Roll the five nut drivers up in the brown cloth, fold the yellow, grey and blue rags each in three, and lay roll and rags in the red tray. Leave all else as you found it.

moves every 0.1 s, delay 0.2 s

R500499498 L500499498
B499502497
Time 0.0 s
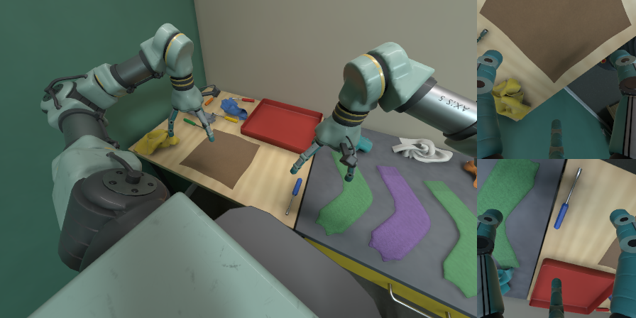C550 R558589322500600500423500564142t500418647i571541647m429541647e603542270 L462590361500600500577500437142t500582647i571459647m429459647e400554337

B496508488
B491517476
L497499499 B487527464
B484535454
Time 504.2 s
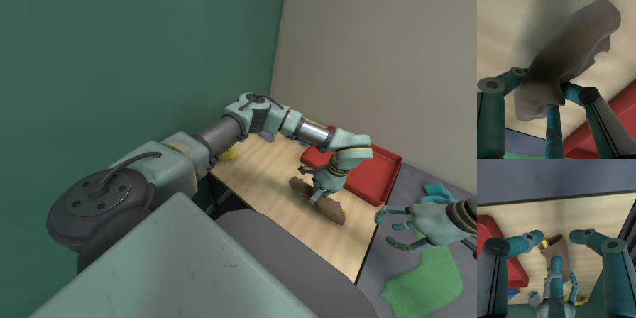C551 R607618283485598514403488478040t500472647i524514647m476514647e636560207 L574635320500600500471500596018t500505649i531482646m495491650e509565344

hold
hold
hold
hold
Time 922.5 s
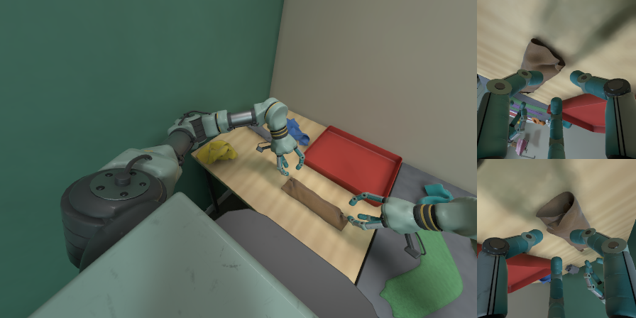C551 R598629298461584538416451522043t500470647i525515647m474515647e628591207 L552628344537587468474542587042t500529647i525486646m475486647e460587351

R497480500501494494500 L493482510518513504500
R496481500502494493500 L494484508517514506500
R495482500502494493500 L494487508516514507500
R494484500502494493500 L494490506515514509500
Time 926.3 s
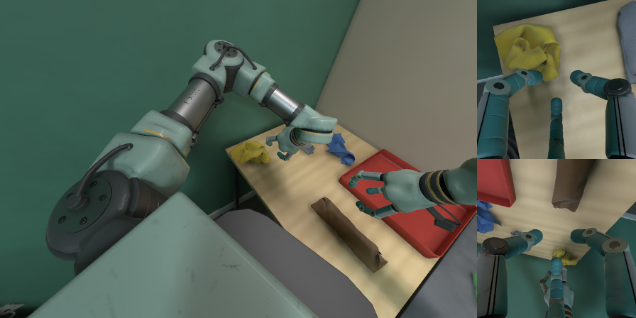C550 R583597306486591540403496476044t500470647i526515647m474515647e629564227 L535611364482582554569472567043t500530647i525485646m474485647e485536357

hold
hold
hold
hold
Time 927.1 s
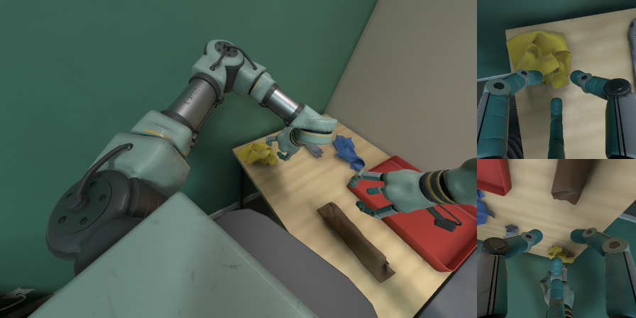C551 R585601302487591540402496478044t500470647i526515647m474515647e630568222 L538614361483582555570471565043t500529647i525485646m474485647e489539354

L497516499494514499500t500496499i496502499m505502499
L496519499493517499500t500500501i499501501m500500501
L496520499493518499500t500498499i497502499m503502499
L496520498492518499500t500500501i500500501m499500501
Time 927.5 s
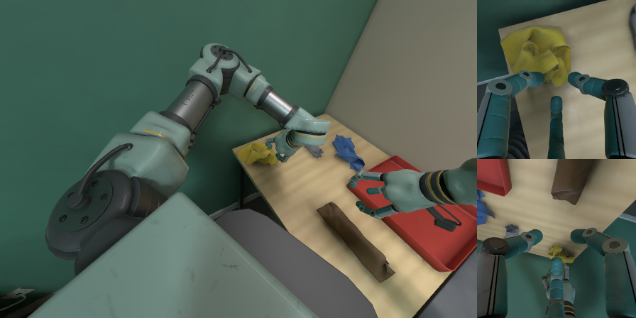C551 R585601302487591540403496478044t500470647i526515647m474515647e630568222 L538618360488585552577474558036t500526646i523487646m478487646e485542356

L497521498492517500500
L497520498492517500500
L497519498493516500500
L497515499494514499500
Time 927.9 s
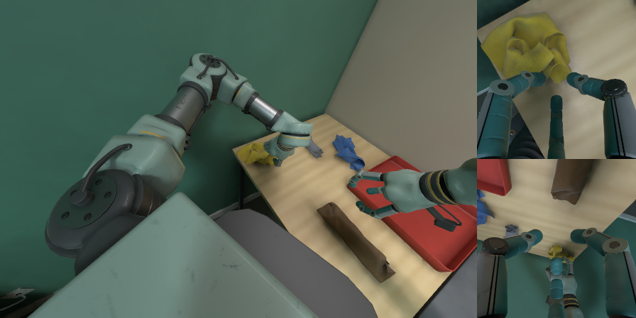C551 R585601302487591540403496478044t500470647i526515647m474515647e630568222 L538626360500589545588479542033t500525646i521488646m479488646e477548358

L497510499496510499500
L498505499
hold
hold
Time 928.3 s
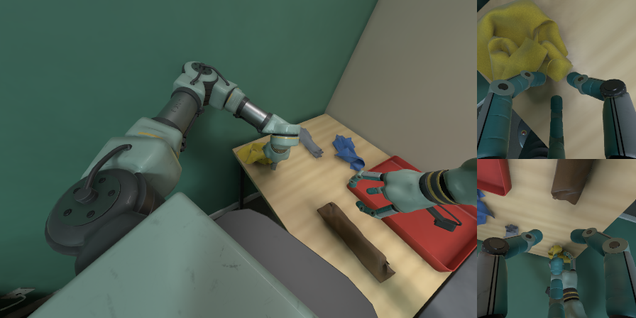C551 R585601302487591540402496478044t500470647i526515647m474515647e630568222 L537633359507592537594481527034t500525647i522487647m478488647e471552359

hold
L499497501499503501500t500499500m501500500
L498496503498507503500t500496498i495503498m505503498
L497495506496511505500t500499500i498501500m502501500
L496494508496514507500t500497499i496503499m504502499
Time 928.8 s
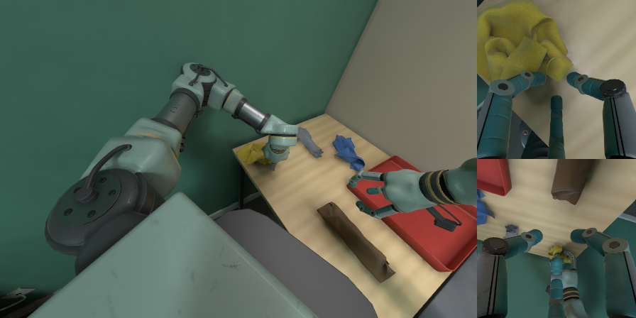C551 R585601302487591540402496478044t500470647i526515647m474515647e630568222 L537633359508593536595482526034t500524647i522487647m478488647e470553359

L495493509495516509500t500494498i493504497m507504497
L494493509495517509500t500501501i501500501m499499501
L494493509495517509500m497498501
L494493509495517509500
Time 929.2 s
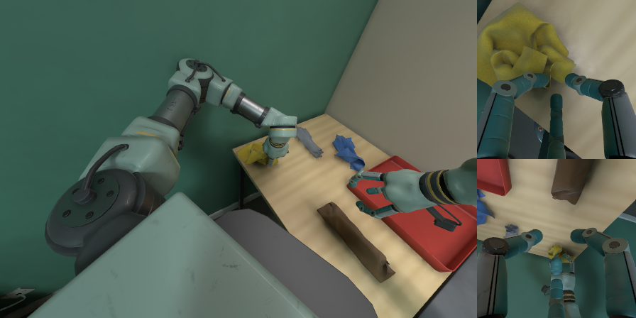C551 R585601302487591540402496478044t500470647i526515647m474515647e630568222 L536632362506595531599490511024t500521645i517490645m483490645e468550360

L495493509495517509500
L495494509495518508500i501499500
L495496510495518507500
L494498510495518505500
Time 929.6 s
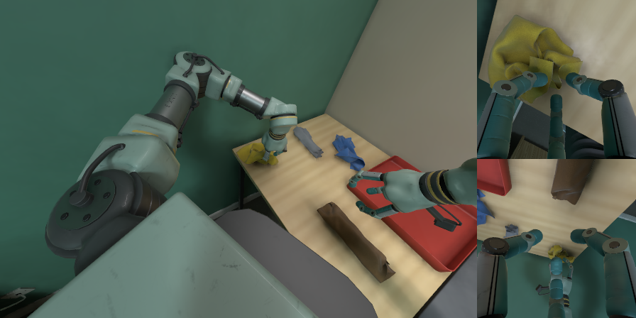C551 R585601302487591540402496478044t500470647i526515647m474515647e630568222 L534630365501597524599502489030t500523647i520489647m480488646e468546359

L493500510494518504500
L493501511494519503500
L494501511494519503500
L494502511495519503500
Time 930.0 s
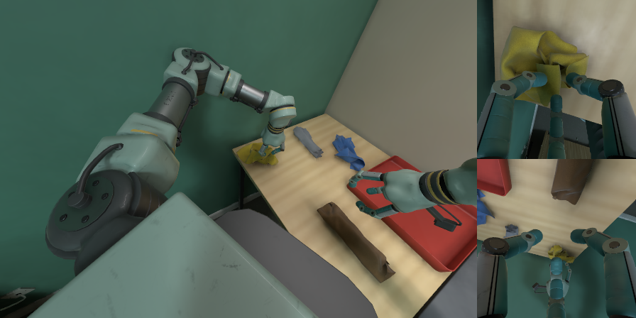C551 R585601302487591540402496478044t500470647i526515647m474515647e630568222 L532630369498599517594507467030t500523647i520488647m480488646e467544359

L494502510495519503500
L494502509495518502500
L495501507495515502500
L496500505497511501500
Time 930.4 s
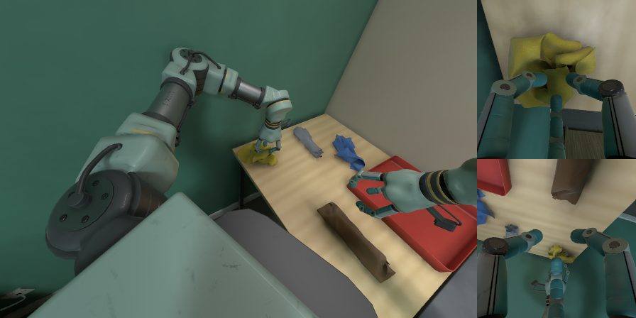C551 R585601301487591540402496478044t500470647i526515647m474515647e630568222 L530631373498599511583508445030t500523647i520488647m480488646e466545359

L498499503498506501500
L499499500
hold
hold
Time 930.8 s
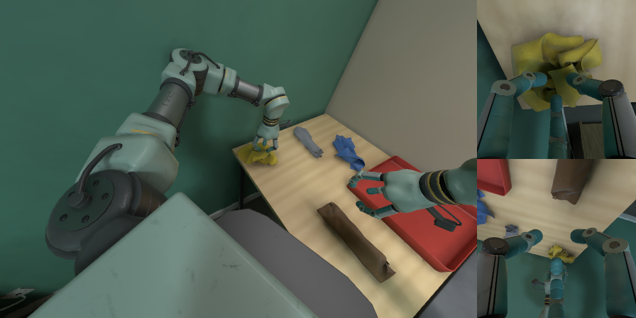C551 R585601301487591540402496478044t500470647i526515647m474515647e630568222 L529631375497600506574506433030t500523647i520488647m480488646e466545359

L500499500497504501500t500502500i502499500m498499500
L501499500494508503500
L502499501491512505500i501499500
L503499501489514506500
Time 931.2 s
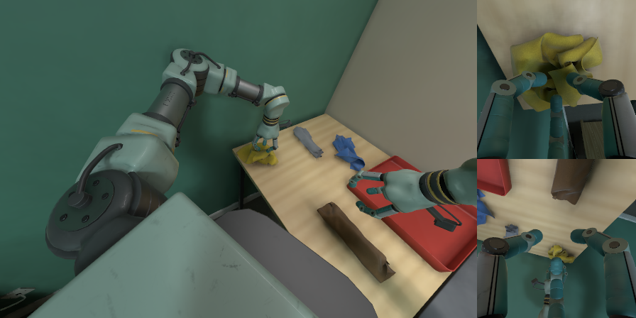C551 R585601301487591540402496478044t500470647i526515647m474515647e630568222 L529631376496600504572505430032t500524647i521488647m479488646e466545359

L503499502488514506500
L503499501487515506500
L502499501488515506500
L502499501488515506500
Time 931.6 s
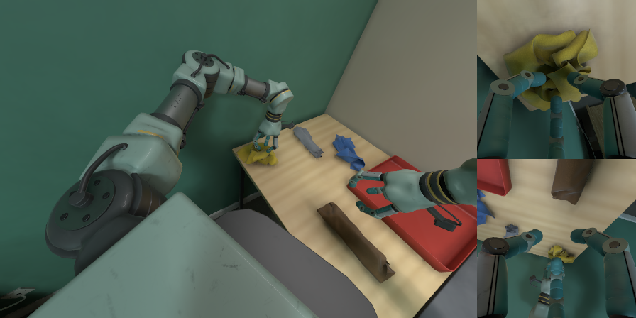C551 R585601302487591540402496478044t500470647i526515647m474515647e630568222 L529632376489599491559500419034t500525647i521487647m478487647e473546359

L502500501488515506500
L503500501487515506500
L503500501487515506500
L503500501488515506500
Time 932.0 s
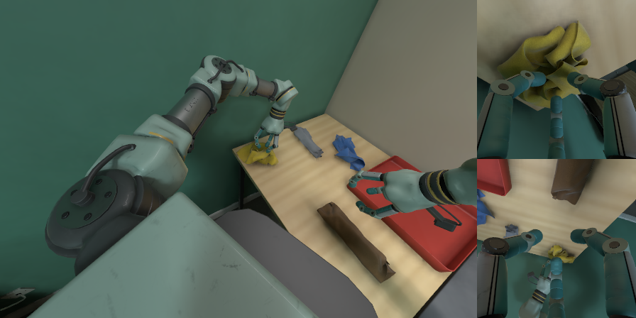C551 R585601301487591540402496478044t500470647i526515647m474515647e630567222 L530632376478595479543490410034t500525647i521487647m478487647e484548357

L502502500490513505500
L501503499493510504500
L499506497
L498507497
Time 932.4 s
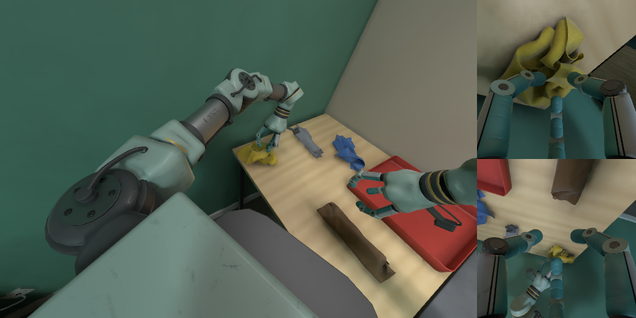C551 R585601301487591540402496478044t500470647i526515647m474515647e630567222 L531632377468590470528479406034t500525647i521487647m478487647e498554352

L497508497500501500500
L497507497
L497507497
L497507497
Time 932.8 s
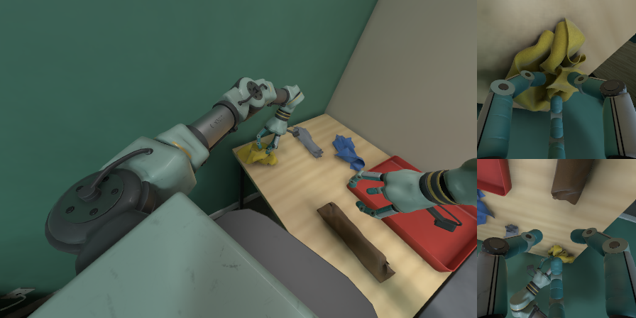C551 R585601301487591540402496478044t500470647i526515647m474515647e630567222 L531635377465589469525477406034t500525647i521487647m478487647e502558349

hold
hold
hold
hold
